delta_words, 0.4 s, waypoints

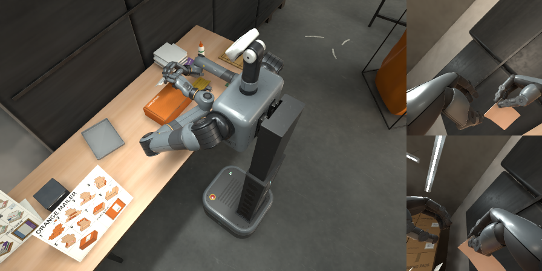R -235 1100 1038, -60 0 -80, -40 -86 30, 0, tips 17 41 123, 24 53 125, 6 52 124, -13 50 120. L -203 1065 962, -74 50 45, 42 87 -28, 31, tips 17 -23 124, 26 -71 125, 6 -70 125, -15 -71 121. Base. Camera 2237, -3 86 51, 100 4 0

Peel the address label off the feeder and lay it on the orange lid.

R right 0 tipaway 0t504524489i498481491m500493496r500497499 L left 22 down 15 away 16 tipright 3t500500500i500500500m500499499r500500500 B500500500
